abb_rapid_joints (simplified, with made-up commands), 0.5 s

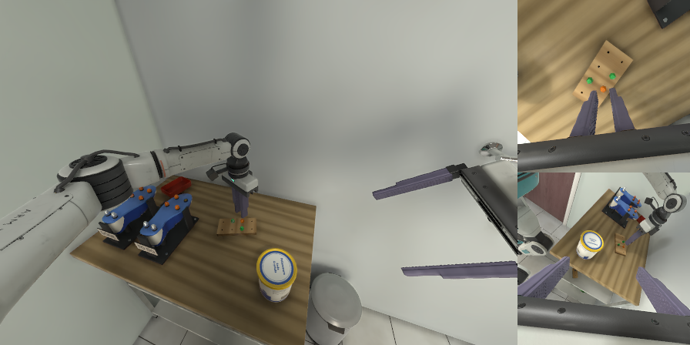R joints 43 53 -15 111 -70 91 -64, 424 -170 271, 8 78 -62, 91 20 36, 128. L joints 84 26 -89 65 86 -87 7, 582 191 67, 0 0 -100, 52 85 0, 23. Torso joints 247. Base. Camera 157 21 537, 81 20 -55, 24 -97 0
T_ROB_R: MoveAbsJ [43.5,52.6,-15.0,110.5,-70.5,90.9,-64.2], v10, fine, tool0;
T_ROB_R: g_MoveTo 128.0;
T_ROB_L: MoveAbsJ [84.4,26.4,-88.9,64.9,85.9,-86.8,7.0], v10, fine, tool0;
T_ROB_L: g_MoveTo 23.0;
Set_torso [247.1];
Set_base [0.0,0.0,0.0];

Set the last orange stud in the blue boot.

T_ROB_R: MoveAbsJ [43.5,52.6,-14.9,110.5,-70.4,90.9,-64.2], v10, fine, tool0;
T_ROB_L: MoveAbsJ [83.4,26.2,-88.9,64.6,85.4,-85.9,8.0], v20, fine, tool0;
Set_base [-0.2,0.0,0.0];
